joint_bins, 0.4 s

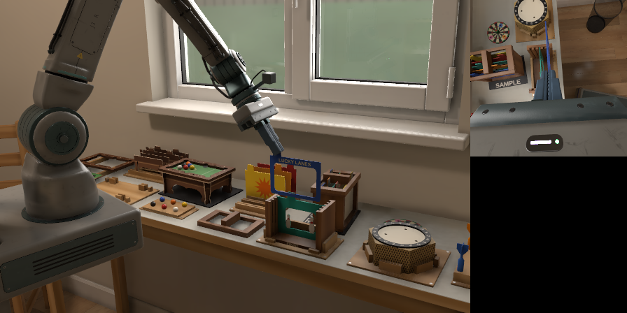R joints 5 21 -3 121 122 -37 113, 507 -184 240, 16 -55 -82, -96 -27 0, 1. Torso joints 535. Base. Camera -315 -993 578, 62 73 -29, 75 -66 -3

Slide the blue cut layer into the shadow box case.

123 140 122 132 112 138 150 0 128 128 128 128
